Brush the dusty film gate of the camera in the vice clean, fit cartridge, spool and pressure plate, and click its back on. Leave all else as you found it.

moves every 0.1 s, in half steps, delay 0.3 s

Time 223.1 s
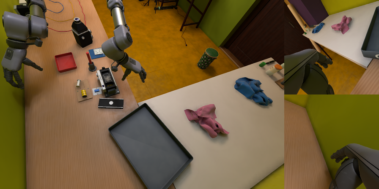C560 R387637346503600494461495408096t515488623i526605624m505606625r484606622l460602603e375592451 L509652363500600494400500496096t515512623i526395624m505394625r484394622l460398603e478571442

hold
L507498501499498499500
L518492504494496497500
L538484509487494493500
L556474517483492489500
L566460524480490486500
L567448531476488485500
L565438539474490484500
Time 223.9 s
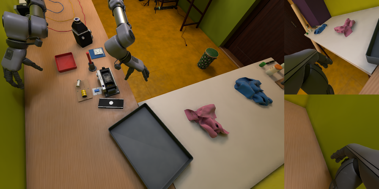C560 R387637346503600494461495408096t515488623i526605624m505606625r484606622l460602603e375592451 L516648364505599486400504491096t515512623i526395624m505394625r484394622l460398603e478576448

L558434546475490482500
L547434544477492484500
L537438540480494484500
L526448533484496488500
L516464524490498490500
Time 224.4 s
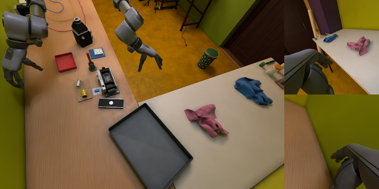C560 R387637346503600494461496408096t515488623i526605624m505606625r484606622l460602603e375592451 L533632373520592466403514481096t515512623i526395624m505394625r484394622l460398603e478586466

L507480513494498495500
hold
hold
hold
hold
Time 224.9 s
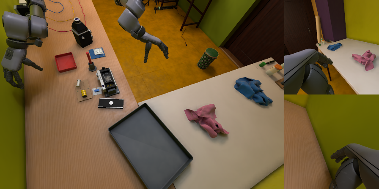C560 R387637346503600494461495408096t515488623i526605624m505606625r484606622l460602603e375592451 L537623379528587459405520477096t515512623i526395624m505394625r484394622l460398603e478589474

B501502499
B502506497
B504513494
B506520490
B509527487
B511533484
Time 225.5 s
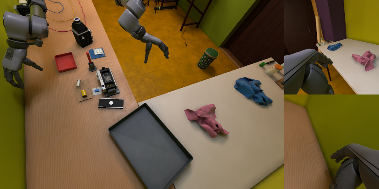C560 R388637346502600494461495408096t515488623i526605624m505606625r484606622l460602603e377592451 L538624378527587459404520478096t515512623i526395624m505394625r484394622l460398603e480589473

B513540481
B515545478
B517550476
B518554474
B520559472
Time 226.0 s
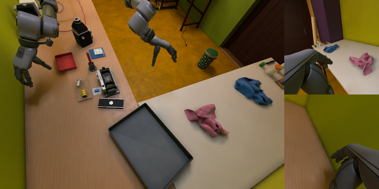C560 R399637350502600494455495411096t515488623i526605624m505606625r484606622l460602603e395592455 L551624372525587457403520484096t515512623i526395624m505394625r484394622l460398603e498589471

B522562470
B522564469
L499500499 B523567467
B524568467
B525571466
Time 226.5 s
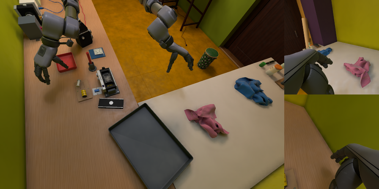C560 R418637354501600493446495416096t515488623i526605624m505606625r484606622l460602603e424592459 L571624360520587455402520494096t515512623i526395624m505394625r484394622l460398603e529589463

B525570466
B524570466
B524569466
B524569466
B523566468
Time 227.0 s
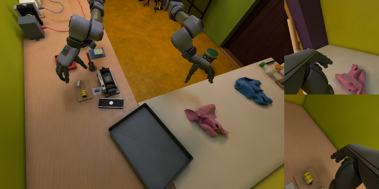C560 R440637356501600493436495423096t515488623i526605624m505606625r484606622l460602603e460592460 L593624343515587453402520506096t515512623i526395624m505394625r484394622l460398603e564589451

B522563469
B521559471
B520557472
B518553474
B516548477
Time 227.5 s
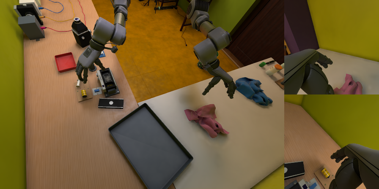C560 R461637355500600493427495431096t515488623i526605624m505606625r484606622l460602603e493592456 L611624325509587451404520517096t515512623i526395624m505394625r484394622l460398603e596589435

B513541480
B512536482
B510531485
B508524489
B505517492
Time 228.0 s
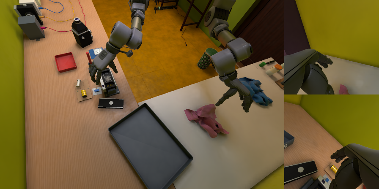C560 R476637354499600493422495438096t515488623i526605624m505606625r484606622l460602603e515592451 L623623311505587451405520525096t515512623i526395624m505394625r484394622l460398603e616589422

B503510495
hold
hold
hold
hold
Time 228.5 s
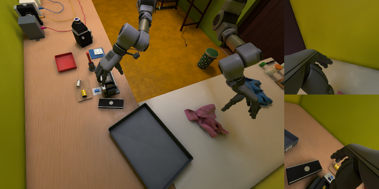C560 R481637353499600493420495440096t515488623i526605624m505606625r484606622l460602603e523592449 L627623306503587450406520528096t515512623i526395624m505394625r484394622l460398603e623589417

hold
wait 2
Rt507504501i500503499m500501500
Rt537527501i501509496m500509499r500504499
Rt558557487i503525486m500522495r499514495l499505497
Rt551582467i504532477m500539482r497528485l498510493
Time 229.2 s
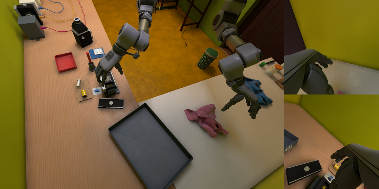C560 R481637353499600493420495440096t515488623i526605624m505606625r484606622l460602603e523592449 L627623306503587450406520528096t515512623i526395624m505394625r484394622l460398603e623589418

Rt512589453i504530475m500536479r497531480l496517486
Rt487563463i502516485l496517484
Ri501505494m500508493r499509492l498507493
Rt489509496i500498501m500500499l499503496
Rt495503499i498481511m500488509r501495504l500499500
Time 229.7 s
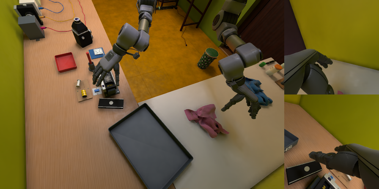C560 R481637353499600493420495440046t577582586i530638603m505648607r481637605l457615593e523592449 L627623306503587450406520528096t515512623i526395624m505394625r484394622l460398603e623589418

Rt501498501i496460510m500463516r502477512l502492506
Rt503496503i495449501m500447509r504454512l506472510
Ri497461492m500448498r505451503l509458503
Rt503497502r503463494l508462495
Rt502498501i500494496
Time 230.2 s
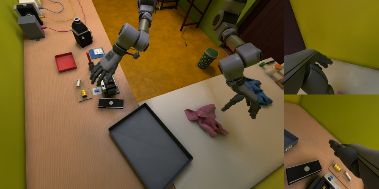C560 R481637353499600493420495440003t561600577i527609615m505627618r482627610l458613595e523592449 L627623306503587450406520528096t515512623i526395624m505394625r484394622l460398603e623589418

Rm500496498r501492496
Ri500499499m500497499r500495497l501496496
R494506503497502497500i500494495m500493495r501492494l501493493
R487518507491502492500t499500500i500494495m500493495r501493495l501493494
R478530515483502486500t498501500i500494496m500493496r500494496
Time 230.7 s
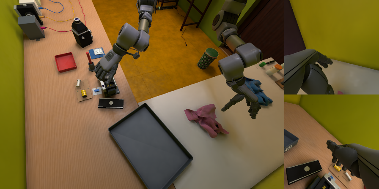C560 R481637353499600493420495440000t564596580i524580605m505585611r486580607l467571594e523592449 L627623306503587450406520528096t515512623i526395624m505394625r484394622l460398603e623589418

R469536521475502482500t500500501i500497500m500497500r500497500l501497500
R470532523473500480500t501500500
R472526523470494480500l500499501
R478514523468490481500
R482504522467488483500
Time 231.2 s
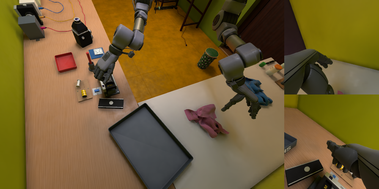C560 R476643355509598480419496442000t564596580i524573601m505576607r487571601l468563587e513592460 L627624306503587451406520528096t515512623i526395624m505394625r484394622l460398603e623589418

R486496520467488485500
R491490521467488488500
R492482523467486488500
R494476524466486490500
R491470524464488491500
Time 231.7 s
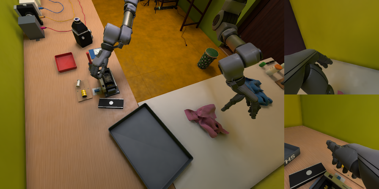C560 R472644360527585455424490436000t565596580i524573601m505576607r487571602l468562588e500588475 L627623306503587450406520528096t515512623i526395624m505394625r484394622l460398603e623589417

R492466526464490491500
R489462526464492491500
R484460529464494494500
R480460533463498495500
R476458535462502497500
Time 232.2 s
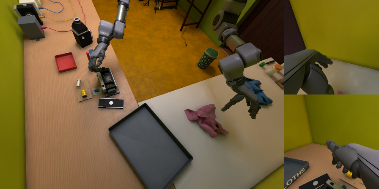C560 R470636366540565435430476433000t565596580i524573601m505576607r487571602l468562588e492582486 L627623306503587450406520528096t515512623i526395624m505394625r484394622l460398603e623589418

R471462536463508495500
R464464538463512495500
R459472541466514495500
R455478542467518494500
R452486542471522492500
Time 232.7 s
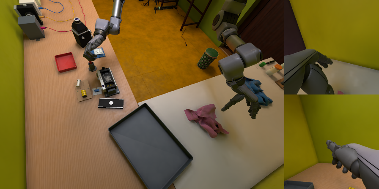C560 R464625374540538417428458445000t565596580i524573601m505576607r487571602l468562588e487578492 L627623306503587450406520528096t515512623i526395624m505394625r484394622l460398603e623589418

R450496544473526491500
R450508541476528488500
R452518540477528487500
R459528535483528484500
R463538531485528481500
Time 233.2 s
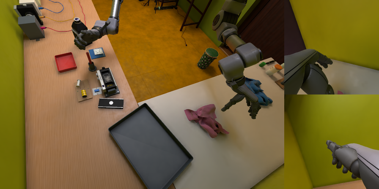C560 R450620386524512404417451473000t565596580i524573601m505576607r487571602l468562588e488578492 L627624306503587450406520528096t515512623i526395624m505394625r484394622l460398603e623589418

R470548526487528476500
R478554520489526473500
R486560515491524472500
R495562506492520471500
R501556501492516473500
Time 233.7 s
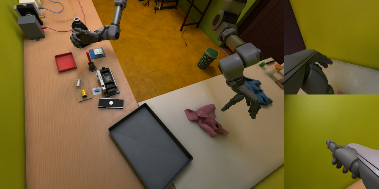C560 R439628394500495400407464502000t565596580i524573601m505576607r487571602l468562588e494584484 L627623306503587450406520528096t515512623i526395624m505394625r484394622l460398603e623589418

R504542498495512479500
R503526500498506487500
R501510499
hold
hold
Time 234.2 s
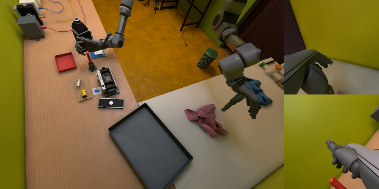C560 R438641396483490402403486518000t565596580i524573601m505576607r487571602l468562588e500588475 L627623306503587450406520528096t515512623i526395624m505394625r484394622l460398603e623589418

R500500497
R504502484
R509506467
R516510449
R519512439
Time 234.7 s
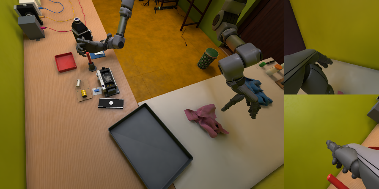C560 R438642394483491402402487518000t565596580i524573601m505576607r487571602l468562588e500588474 L627624306503587450406520528096t515512623i526395624m505394625r484394622l460398603e623589418

R517508447
R510506466
R505504486
hold
hold
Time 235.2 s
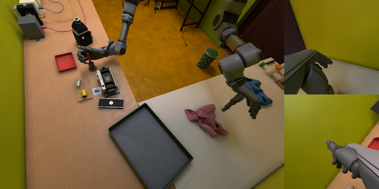C560 R442644382483490402402487518000t565596580i524573601m505576607r487571602l468562588e503591462 L627623306503587450406520528096t515512623i526395624m505394625r484394622l460398603e623589418

hold
hold
hold
R499500501
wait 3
Ri499492494m500491494r501492494l501494495
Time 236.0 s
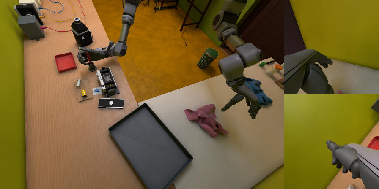C560 R442645381483491402402487518000t565596580i524573601m505576607r487571602l468562588e503591462 L627623306503587450406520528096t515512623i526395624m505394625r484394622l460398603e623589418

Ri499489491m500488491r501489491l502492492
Ri499490491m500488490r501489490l502492492
Ri499491490m500490489r501491490l501493491
Ri500493490m500492489r500492489l501495491
Ri500494490m500493489r500494489l501496491
Ri500494490m500493488r500494489l501496491
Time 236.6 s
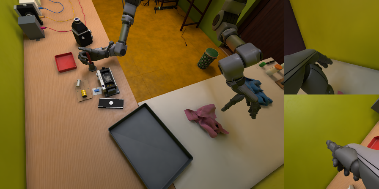C560 R442645382483491402402487518000t565596580i523561590m505562596r488558591l470553579e503591462 L627623306503587450406520528096t515512623i526395624m505394625r484394622l460398603e623589418

Ri500494489m500493488r500494488l501496491
Ri500494489m500493488r500494488l501496491
Ri500496492m500495490r500496490l500497492
Rt499500500i500501500m500500499r500501500l500500501
Rt498501500i500500499m500500499r500500499l500501500
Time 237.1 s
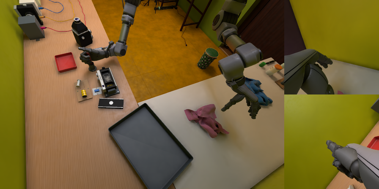C560 R442645382483491402402487518000t565596580i522551573m505551577r488548572l471546564e503591462 L627623306503587450406520528096t515512623i526395624m505394625r484394622l460398603e623589418

Rt497501500i500500499m500500499r500500499l500501500
Rt496502499i500500498m500500497r500500498l500500499
R499492499i500500498m500500497r500500498l500500499
R499476499t496502499i500500498
R499458499t495502499i500500497m500500497r500500497l500500499
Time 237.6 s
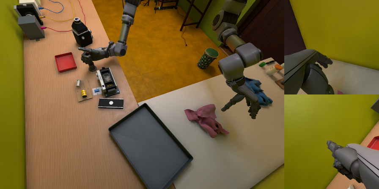C560 R442645381483491402402487518000t562597579i522550569m505549572r488547568l471545561e503591462 L627623306503587450406520528096t515512623i526395624m505394625r484394622l460398603e623589418

R500444497t495502499
R507432493500500500500i500500499m500500499r500500499
R517424485i500500499m500500499r500500499
R537436469t499500500m500500499
R559466452i500500499m500500498
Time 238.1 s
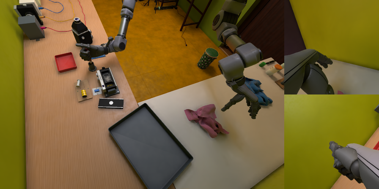C560 R442633381483491402403487518000t555600578i522550566m505550568r488547565l471545561e500588475 L627624306503587451406520528096t515512623i526395624m505394625r484394622l460398603e623589418

R575490438t499500500i500500498r500500499
R582498434i500500497m500500497r500500497l500500499
R577498436m500500497
R572502441i500500497m500500497r500500497
R558510453i500501497m500501497r500500497l500500499
